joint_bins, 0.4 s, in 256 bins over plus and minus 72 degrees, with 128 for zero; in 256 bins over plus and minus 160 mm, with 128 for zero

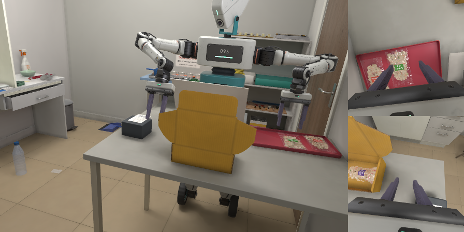R joints 102 43 -116 94 71 -55 -118, 619 -242 140, 49 -1 -87, -3 -100 0, 50. L joints 83 86 -91 124 83 -81 40, 353 380 113, 6 0 -100, 3 -100 0, 91. Torso joints 386. Base. Camera 1628 119 531, -91 -24 -33, -28 96 6

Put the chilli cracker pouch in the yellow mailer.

128 128 128 128 128 128 128 100 126 138 127 130 128 130 125 180 128 128 128 128
